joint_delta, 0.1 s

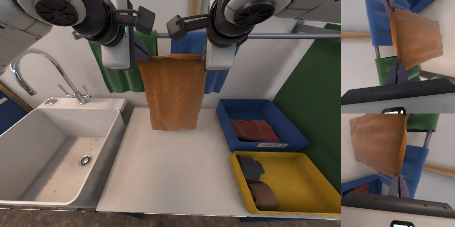R joints 118 31 -87 117 64 -96 -4, 533 -111 1228, 82 -10 -57, 57 -2 82, 4. L joints 96 34 -63 119 56 -92 -20, 541 77 1228, 80 -20 -56, -57 2 -82, 5. Torso joints 387. Base. Head 0 45. Camera 152 0 1358, 71 0 -71, 0 -100 0

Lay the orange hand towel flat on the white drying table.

R473497496509516498511496 L473509495516515494515498 B500500500 E501500
